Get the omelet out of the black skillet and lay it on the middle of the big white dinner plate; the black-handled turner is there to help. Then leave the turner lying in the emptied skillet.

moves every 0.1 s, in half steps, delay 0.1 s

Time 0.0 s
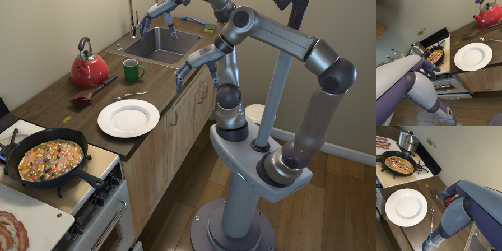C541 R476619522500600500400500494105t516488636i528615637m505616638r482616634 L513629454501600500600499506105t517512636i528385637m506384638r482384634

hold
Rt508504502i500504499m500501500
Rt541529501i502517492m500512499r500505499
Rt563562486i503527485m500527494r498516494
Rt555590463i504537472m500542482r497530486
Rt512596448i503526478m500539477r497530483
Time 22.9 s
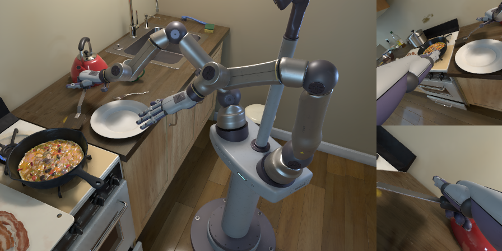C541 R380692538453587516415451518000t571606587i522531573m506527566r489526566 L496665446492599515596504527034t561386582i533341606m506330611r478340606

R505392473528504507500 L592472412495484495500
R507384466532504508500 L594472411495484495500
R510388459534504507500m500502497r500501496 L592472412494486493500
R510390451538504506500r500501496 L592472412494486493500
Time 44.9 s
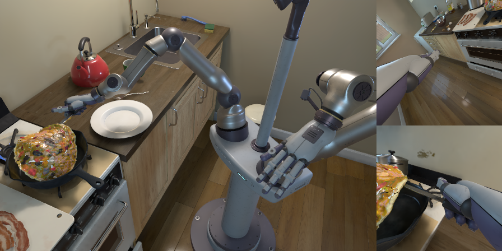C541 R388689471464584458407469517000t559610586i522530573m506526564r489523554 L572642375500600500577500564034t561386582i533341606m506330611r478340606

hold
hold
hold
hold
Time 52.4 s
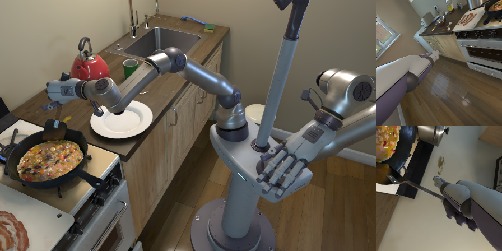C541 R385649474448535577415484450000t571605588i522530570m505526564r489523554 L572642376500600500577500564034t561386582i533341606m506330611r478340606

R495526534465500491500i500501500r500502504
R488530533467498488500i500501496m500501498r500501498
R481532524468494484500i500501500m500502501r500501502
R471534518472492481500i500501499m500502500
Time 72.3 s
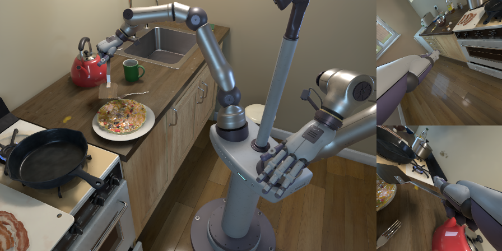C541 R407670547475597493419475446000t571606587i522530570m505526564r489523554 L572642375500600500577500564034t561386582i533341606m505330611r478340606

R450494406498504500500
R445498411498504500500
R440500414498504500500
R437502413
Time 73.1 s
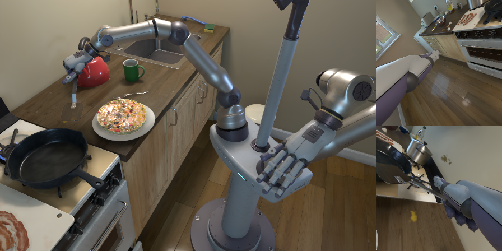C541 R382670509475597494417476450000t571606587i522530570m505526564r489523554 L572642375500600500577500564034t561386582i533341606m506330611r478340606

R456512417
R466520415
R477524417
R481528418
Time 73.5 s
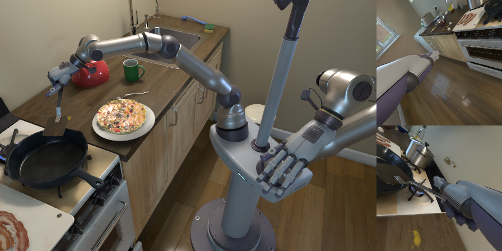C541 R374674491475597494416475452000t571606587i522530570m505526564r489523554 L572642375500600500577500564034t561386582i533341606m506330611r478340606

R484530420
R485534428496500501500
R486540444494500501500
R487548456492500500500
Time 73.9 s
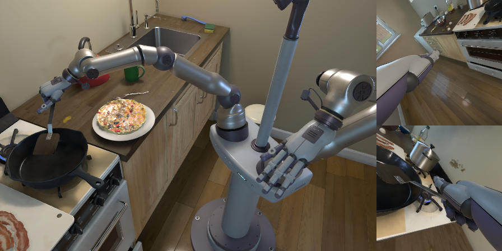C541 R371681475474596493416474452000t571606587i522530570m506526564r489523554 L572642375500600500577500564034t561386582i533341606m505330611r478340606

R490548463492500500500
R492544473492500502500
R496534480494500501500
R496520491496500499500
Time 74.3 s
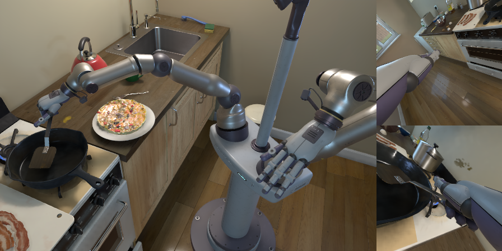C541 R369690469474596489416472454000t571606587i522530570m506526564r489523554 L572642375500600500577500564034t561386582i533341606m505330611r478340606

R499508494
R500502500500500500500
hold
R500498500
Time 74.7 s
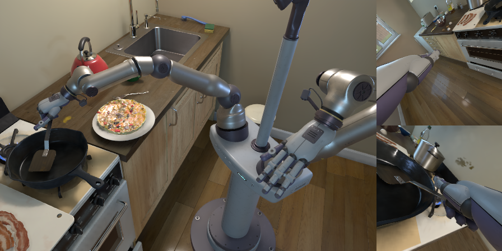C541 R369692468475596488416472454000t571606587i522530570m505526564r489523554 L572642375500600500577500564034t561386582i533341606m506330611r478340606

hold
hold
hold
R500500500500500500500
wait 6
R504488507500500502500
R505474515502500502500 L498500502
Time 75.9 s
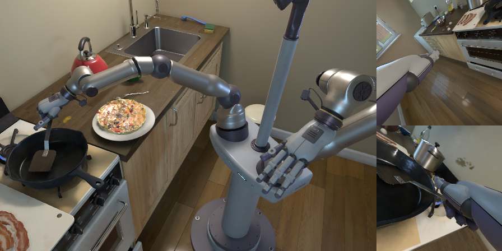C541 R369692468474596489416472453000t571606587i522530570m505526564r489523554 L572642375500600500577500564034t561386582i533341606m505330611r478340606

R510452531506500499500 L493502507500504500500
R513440544508500498500 L483508516500508498500
R517432562506500501500 L466514533501516496500
R522440577506500499500 L449520551501524494500
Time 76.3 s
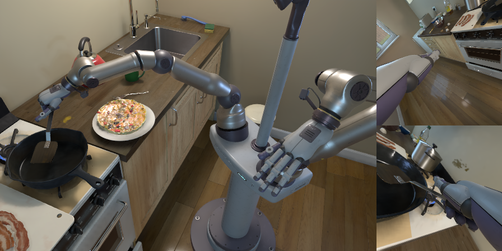C541 R371681476474596493416474452000t571606587i522530570m506526564r489523554 L569643378501600500579500561034t561386582i533341606m505330611r478340606

R524450589 L438524564500530492500
R528460594 L429526572500534492500
R536472595500498500500 L425528574503534493500
R545478591 L427528574503534493500
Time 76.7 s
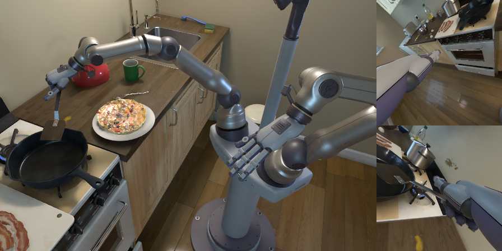C541 R375672493474596495416475452000t571606587i522530570m505526564r489523554 L557648390506600499590495544034t561386582i533341606m505330611r478340606

R552488585500498498500 L427528572500534492500
R560496584500496498500 L425528574502536491500
R564498581 L425526574503536493500
R563498579500496498500 L427526572503534493500
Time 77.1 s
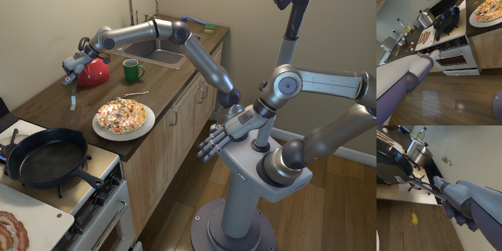C541 R387669512473596495418475450000t571606587i522530570m505526564r489523554 L541654406513599497598488518034t561386582i533341606m505330611r478340606

R564498583500494498500 L425528574501534494500
R562500583 L425528574501534494500
R554500585500496498500 L427528574502534491500
R542502587502494498500 L427528574502534491500
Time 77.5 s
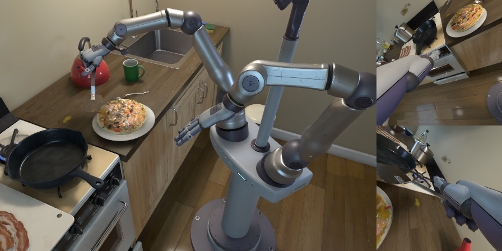C541 R401669530473596494419474447000t571606587i522530570m506526564r489523554 L525660422517598494598482492034t561386582i533341606m506330611r478340606

R529502594502492498500 L425530574503534493500
R520504596502492498500 L427530572503532493500
R512506598504492499500 L430532565501528494500
R510506600504492499500 L430538559501522496500
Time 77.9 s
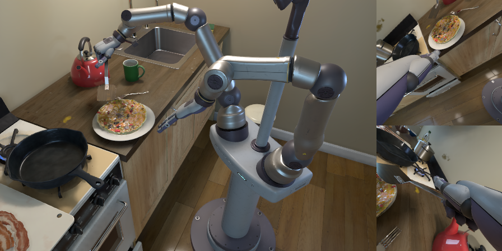C541 R408669549474596494422475443000t571606587i522530570m506526564r489523554 L509666438522597490592476468034t561386582i533341606m505330611r478340606

R509508594504494499500 L434544548502514498500
R508512588504494499500 L437548540
R507524574504496499500 L437552533
R506534558504498499500 L441552530500500502500
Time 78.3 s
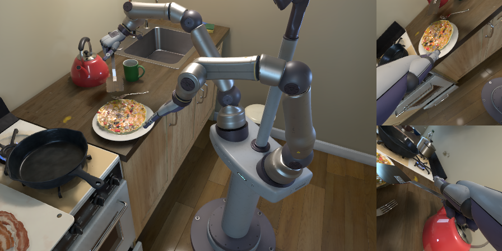C541 R410672572473596496426477437000t571606587i522530570m505526564r489523554 L493677450523596488586474457034t561386582i533341606m505330611r478340606

R504542538 L452552524
R502546522502500500500 L463550518
R502546508 L476544511
R500538502 L489534506
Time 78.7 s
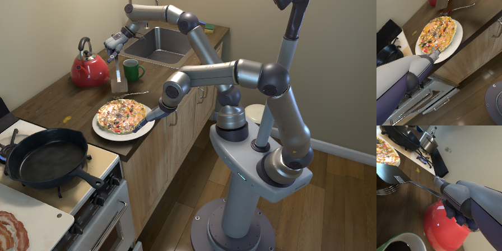C541 R410681580473596498426478436000t571606587i522530570m506526564r489523554 L483689455523597488586474457034t561386582i533341606m506330611r478340606

R502526498 L496522501
R502514498 L500514500
R502506498
L500502500
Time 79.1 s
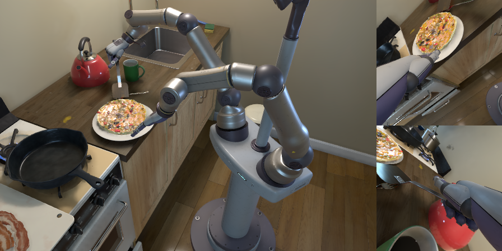C541 R411687580473596498426478436000t571606587i522530570m506526564r489523554 L482693455523597488587474457034t561386582i533341606m506330611r478340606

hold
hold
R500500500 L502502500
R500502498 L502506498
R501506494 L503508495
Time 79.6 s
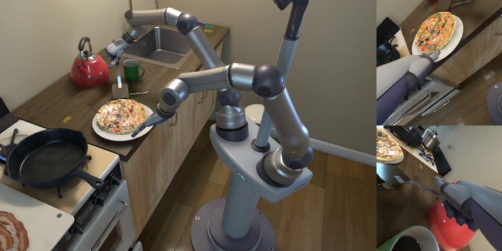C541 R411687580473596498426478436000t571606587i522530570m506526564r489523554 L482693455523597488587474457034t561386582i533341606m505330611r478340606

R502506491 L503510495
R502504491 L503510495
R502502489 L501510496
R502502489 L501508496
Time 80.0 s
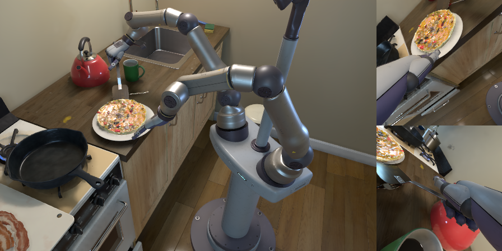C541 R411688577473596498426478436000t571606587i522530570m505526564r489523554 L483696454523597488587474457034t561386582i533341606m506330611r478340606

R502502491 L502508498
R502500491 L500508500
R503500493 L500508500
R501500496 L500508500
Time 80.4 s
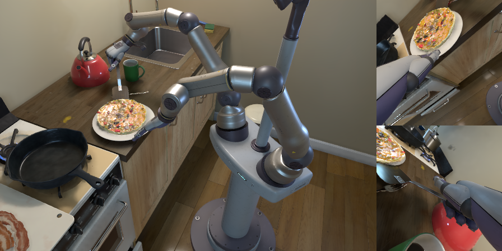C541 R411688576473596498426478436000t571606587i522530570m506526564r489523554 L483697454523597488587474457034t561386582i533341606m505330611r478340606

L500506500
L500504500
L500504500
L500506500
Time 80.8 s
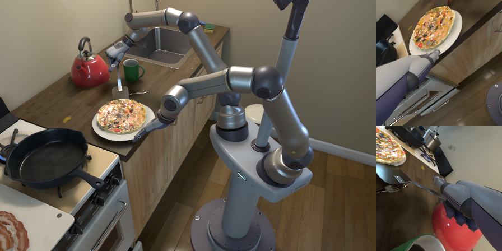C541 R411688575473596498426478436000t571606587i522530570m506526564r489523554 L483699453523597488587474457034t561386582i533341606m506330611r478340606

L500506500
L500504500
Lm500500499
hold
